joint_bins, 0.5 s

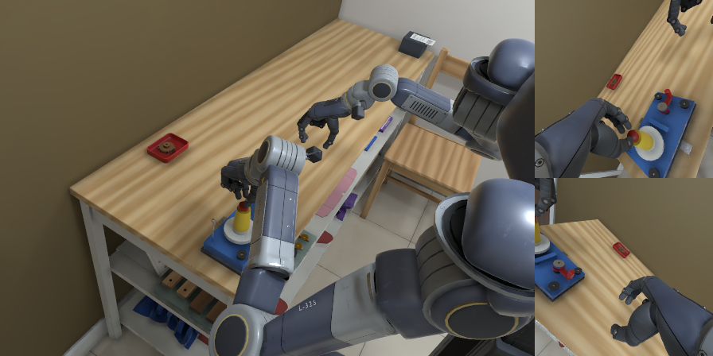R joints 104 54 -95 117 51 -66 7, 398 -346 174, 0 0 -100, 100 8 0, 45, tips 15 17 124, 24 77 125, 6 77 125, -10 40 66, -22 39 59. L joints 16 45 -72 99 26 -77 31, 456 -54 168, 0 1 -100, -82 58 1, 11, tips 15 -34 125, 24 -60 126, 6 -60 125, -10 -41 66, -21 -39 60. Torso joints 662. Base. Camera 212 556 820, 24 -71 -66, -89 -43 15

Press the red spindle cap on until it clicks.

128 128 128 128 128 128 128 119 128 128 128 128 128 128 128 128 128 128 128 128 128 128 128 128 127 128 128 127 129 128 0 128 121 127 128 134 128 128 133 128 128 128 128 128 128 128 128 128 128 128
